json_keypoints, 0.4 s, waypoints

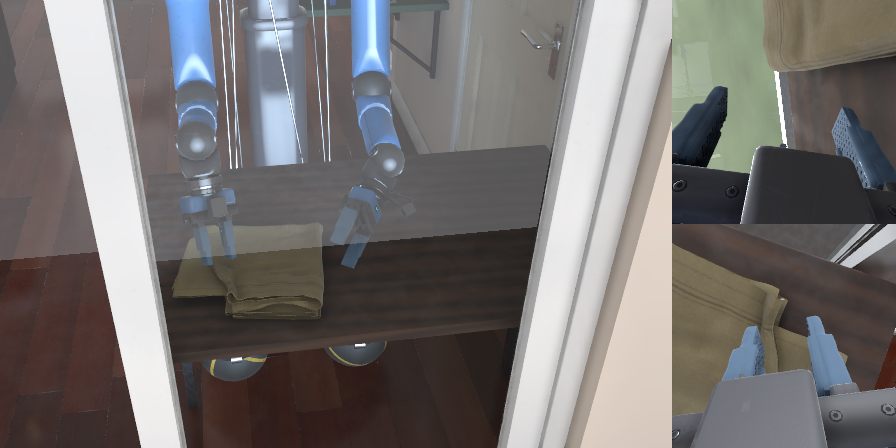R 697 -198 128, 47 9 -88, 43 -89 14, 40. L 675 52 95, 71 -53 -47, -37 28 -88, 94. Base. Camera 1903 -175 1037, -81 14 -58, 17 99 0
{"right": {"points": [641.3, -208.7, 233.3, 684.3, -171.2, 123.5, 710.1, -224.5, 131.7]}, "left": {"points": [590.7, 116.0, 151.0, 654.1, 68.4, 44.4, 696.7, 36.3, 144.9]}, "base": [0.0, 0.0, 0.000]}

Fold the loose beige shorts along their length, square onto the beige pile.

{"right": {"points": [677.1, -181.1, 227.5, 715.0, -153.1, 113.1, 716.4, -212.8, 114.6]}, "left": {"points": [590.7, 116.0, 150.9, 654.1, 68.3, 44.4, 696.7, 36.2, 144.8]}}
